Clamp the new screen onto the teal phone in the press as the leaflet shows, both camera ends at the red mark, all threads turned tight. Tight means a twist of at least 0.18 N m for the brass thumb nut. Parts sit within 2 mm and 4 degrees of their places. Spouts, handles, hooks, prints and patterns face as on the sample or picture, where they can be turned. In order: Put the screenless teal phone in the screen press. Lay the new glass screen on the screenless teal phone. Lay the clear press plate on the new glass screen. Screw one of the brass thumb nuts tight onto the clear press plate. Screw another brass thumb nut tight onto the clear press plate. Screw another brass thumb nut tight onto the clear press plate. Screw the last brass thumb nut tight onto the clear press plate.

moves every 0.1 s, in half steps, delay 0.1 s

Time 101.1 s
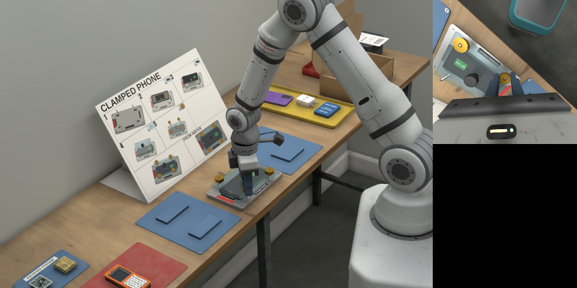C532 R501779644500600501503501400023e537640617

R498502502500628502500
R498502502500626502500
R498502504500626502500
R498502504500628502500
R498502504500628502500
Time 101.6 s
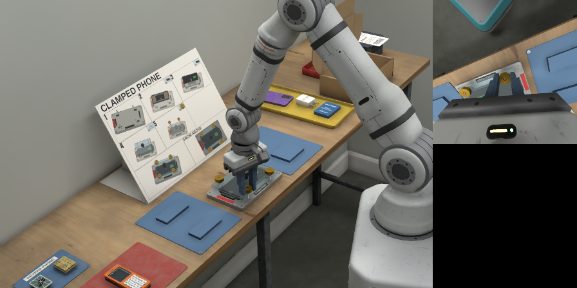C532 R501779644500600501418500443023e537640617

R498502504502626500500
R498502504502626500500
R500502504502628502500
R500502504500628502500
R500502504500626502500
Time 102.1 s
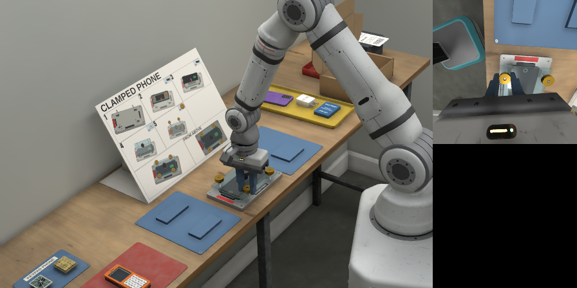C532 R501779644500600501418499557023e537640617

R500502504502626500500
R500502504502628500500
R500502502502624500500
R500502502502604500500
R500502502502576500511
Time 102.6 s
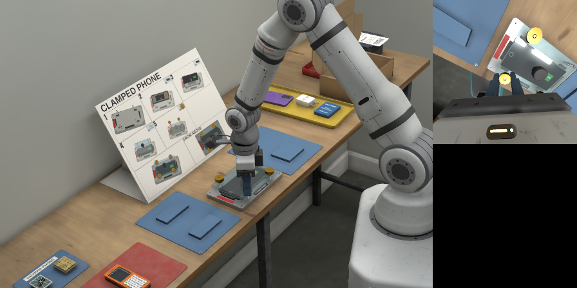C532 R501779644500600501512499599023e537640617

R500502502502520500500
R500502502500462500500
R502500500500414500500
R502500500500388500500
R500500500500376500500
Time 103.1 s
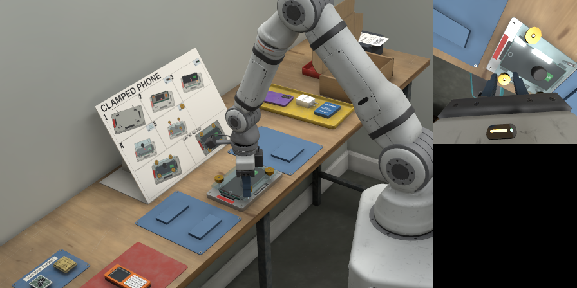C532 R501779644500600501494499600034e537640617

R500500500500374500500
R500498500500374500500
R500498500500374500500
R500500500500374500500
R500500500500374500500
